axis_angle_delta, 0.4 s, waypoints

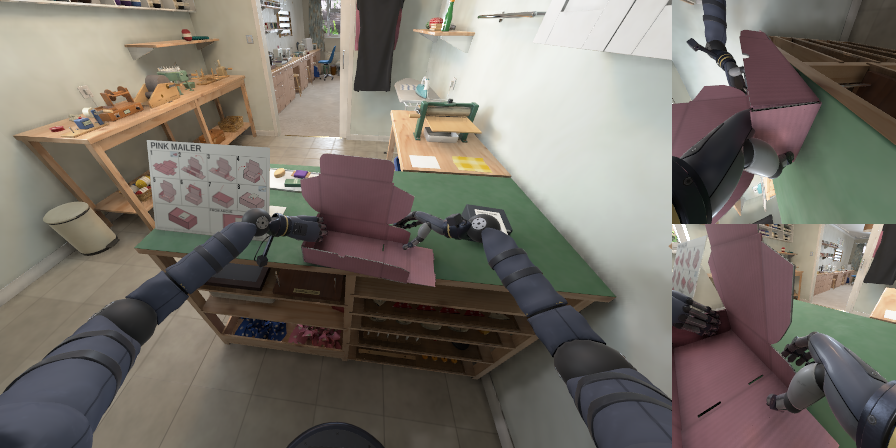R 643 -187 45, -3 64 -77, 93 31 22, 63, tips 15 8 125, 21 86 125, 4 87 126, -13 87 121, -27 86 110. L 662 90 26, 72 -15 -68, 21 98 0, 4, tips 15 -38 123, 22 -56 124, 4 -57 123, -12 -57 122, -28 -57 109. Base. Head 2 42. Camera 131 2 549, 74 3 -67, 3 -100 0

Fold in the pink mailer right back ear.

right position: 0.2 -1.2 0.2; rotation: -0.03 0.64 -0.77 8.1; gripper: 6.2; thumb: 0.0 0.6 -0.1; index: 0.0 -0.2 0.0; middle: 0.0 0.0 0.0; ring: 0.0 0.0 0.0; little: -0.1 0.2 -0.1
left position: 0.2 0.1 -0.9; rotation: -0.21 -0.96 -0.16 1.1; gripper: 0.0; thumb: 0.4 -3.2 -1.7; index: -0.2 1.7 -0.8; middle: 0.0 0.6 -0.3; ring: 0.1 0.5 -0.2; little: 0.0 -0.1 0.0
base: 0.0 0.0 0.0
head: -0.1 0.0
